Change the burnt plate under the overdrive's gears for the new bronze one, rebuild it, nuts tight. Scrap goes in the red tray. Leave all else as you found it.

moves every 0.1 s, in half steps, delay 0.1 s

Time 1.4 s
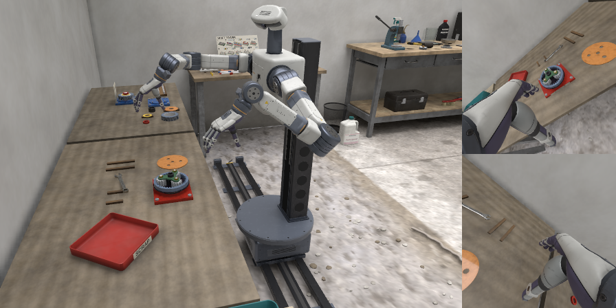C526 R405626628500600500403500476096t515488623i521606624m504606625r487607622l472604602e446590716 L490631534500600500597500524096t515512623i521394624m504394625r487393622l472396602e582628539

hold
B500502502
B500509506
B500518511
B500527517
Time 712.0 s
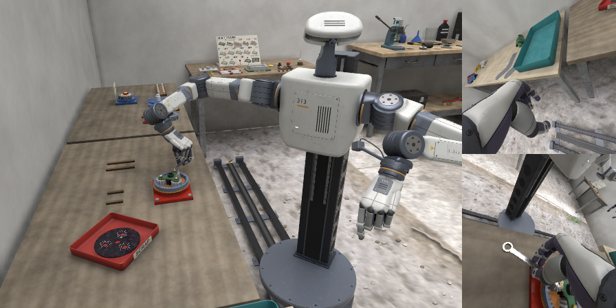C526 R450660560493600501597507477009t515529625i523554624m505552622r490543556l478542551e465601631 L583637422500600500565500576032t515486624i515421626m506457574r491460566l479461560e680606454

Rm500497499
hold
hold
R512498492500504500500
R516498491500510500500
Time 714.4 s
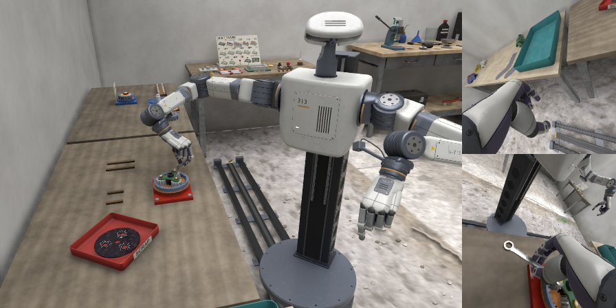C526 R450660560504600498595496470008t514534624i524557626m506557624r490543556l478542551e465601632 L583637422500600500565500576032t515486624i515421626m506457574r491460566l479461560e680606454

hold
R500500500502498500500
R498500500502496500500
R496500501500494500500
R498500502500494500500
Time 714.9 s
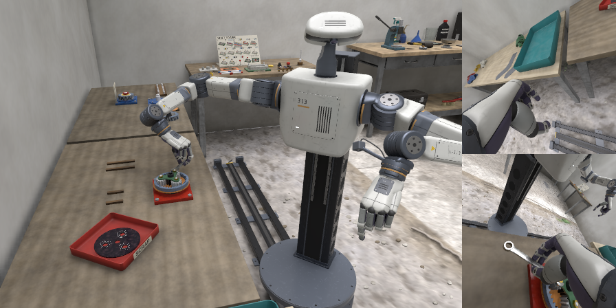C526 R449660560504600499596496472008t514534624i524557626m506557624r490543556l478542551e464601631 L583637422500600500565500576032t515486624i515421626m506457574r491460566l479461560e680606454

hold
R500500500
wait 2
R500500502
R499498506502500500500
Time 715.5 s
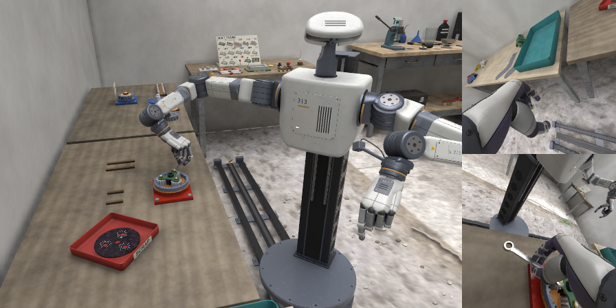C526 R449660560504600499596496474008t514534624i524557626m506557624r490543556l478542551e464601630 L583637422500600500565500576032t515486624i515421626m506457574r491460566l479461560e680606454

R500498510504500499500
R502498513507500497500t501520493
R500500498498500500500
hold
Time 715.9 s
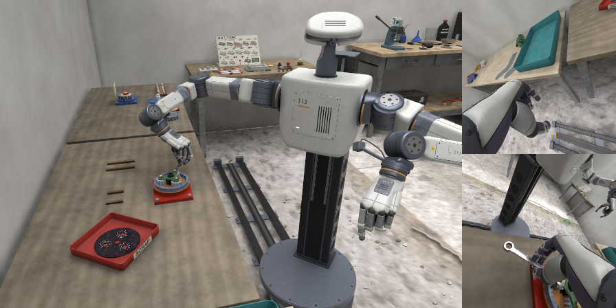C526 R449660562505600501596496473008t514534624i524557626m506557624r490543556l478542551e464600631 L583637422500600500565500576032t515486624i515421626m506457574r491460566l479461560e680606454

hold
hold
hold
L498500500
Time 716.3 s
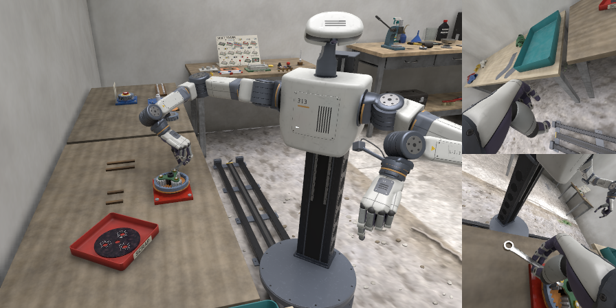C526 R449660560504600499596496473008t515534624i524557626m506557624r490543556l478542551e464600631 L583637422500600500565500576032t515486624i515421626m506457574r491460566l479461560e680606454

hold
R498500498
R499500496
hold
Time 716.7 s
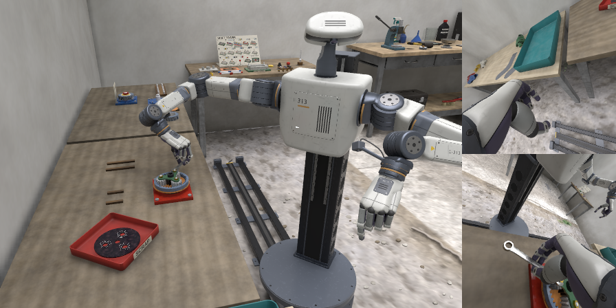C526 R449660560504600499596496474008t515534624i524557626m506557624r490543556l478542551e464600631 L583637422500600500565500576032t515486624i515421626m506457574r491460566l479461560e679606454

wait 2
R498500500500498502500
R498500500500496502500
R498498500500496500500
R496498499500496500500
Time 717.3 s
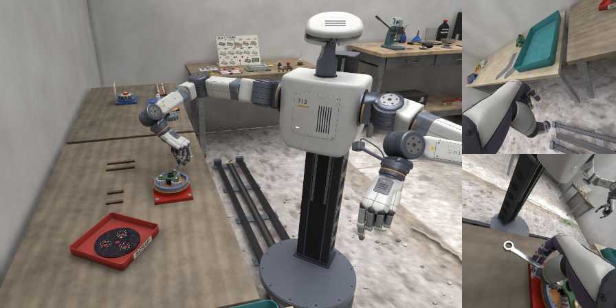C526 R449660560503600499597496475008t515534624i524557626m506557624r490543556l478542551e464600630 L583637422500600500565500576032t515486624i515421626m506457574r491460566l479461560e679606454

hold
hold
Rt500519493i498490496
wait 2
R500500498500502500500
R502500498500504500500
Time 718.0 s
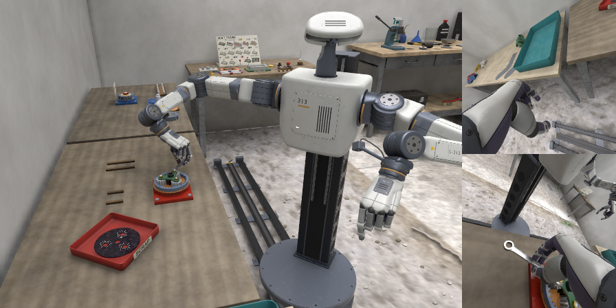C526 R448660560504600499597496476008t515534624i524558626m506557624r490543556l478542551e463600630 L583637422500600500565500576032t515486624i515421626m506457574r491460566l479461560e679606454

R504500499500506500500
R504500499500506500500
hold
R502500498500502500500
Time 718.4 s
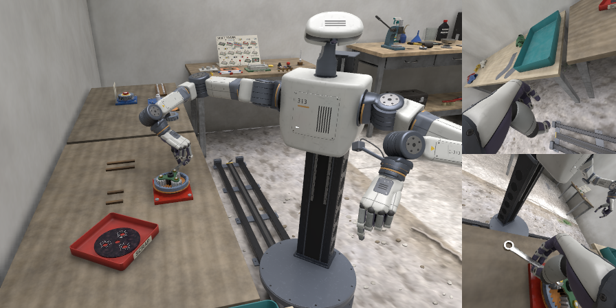C526 R449660560504600499596496473008t515534624i524557625m506557624r490543556l478542551e464600631 L583637422500600500565500576032t515486624i515421626m506457574r491460566l479461560e679606454

hold
R500500500
hold
hold
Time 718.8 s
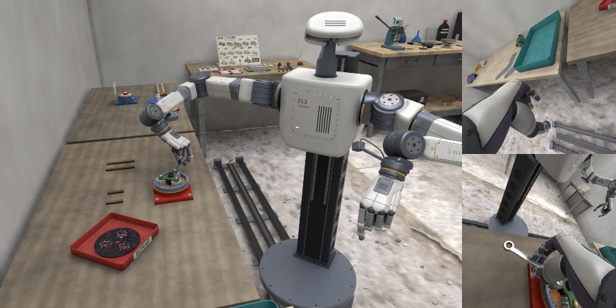C526 R449660560504600499596496472008t515534624i524557625m506557624r490543556l478542551e464600631 L583637422500600500565500576032t515486624i515421626m506457574r491460566l479461560e679606454

R500498502502500500500
R501500506504500499500
R501500508504500499500
R500500510504500499500
R500498512504500499500
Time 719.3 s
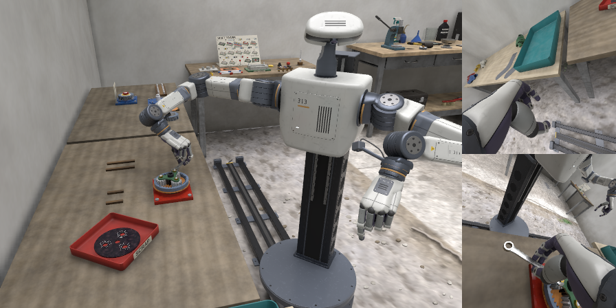C526 R449660561504600501596496472008t514534624i523557625m506557624r490543556l478542551e464600631 L583637422500600500565500576032t515486624i515421626m506457574r491460566l479461560e679606454

R500500512504500499500
R501500508504500499500
hold
hold
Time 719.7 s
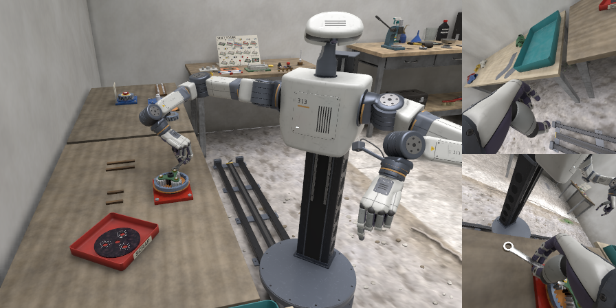C526 R449660563505600503596496472008t514534624i523557625m506557624r490543556l478542551e464600631 L583637422500600500565500576032t515486624i515421626m506457574r491460566l479461560e679606454

hold
hold
hold
R502500500
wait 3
R501494504
R500490510
